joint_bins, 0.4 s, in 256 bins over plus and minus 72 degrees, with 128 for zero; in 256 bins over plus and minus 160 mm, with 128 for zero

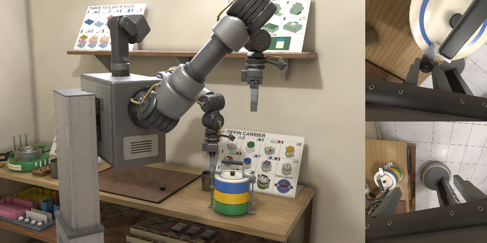R joints 151 35 -121 118 -74 46 -154, 414 -263 515, 0 0 -100, -64 -77 0, 110. L joints 97 15 -112 101 -69 3 142, 499 115 183, 0 0 -100, -54 -84 0, 25. Torso joints 814. Camera -431 -1314 715, 47 86 -19, 88 -48 0

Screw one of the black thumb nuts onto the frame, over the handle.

128 128 128 128 128 128 128 255 133 125 118 128 137 132 45 1 129
